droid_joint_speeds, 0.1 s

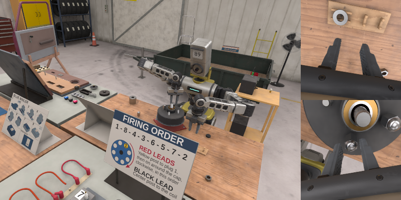R joints 128 37 -96 134 -56 82 53, 248 -97 169, 0 0 -100, 64 -77 0, 32. L joints 104 37 -89 94 -78 98 -123, 458 151 151, 0 -1 -100, 2 100 -1, 36. Torso joints 321. Base. Camera 1434 422 865, -75 -46 -47, -55 83 6

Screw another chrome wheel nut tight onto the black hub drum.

[-0.40, 0.02, 0.33, 0.00, -0.18, 0.25, -1.87, 0.71, 0.00, -0.01, 0.00, -0.02, 0.00, 0.00, -0.01, 0.67, 0.000, 0.000, 0.000, 0.00]
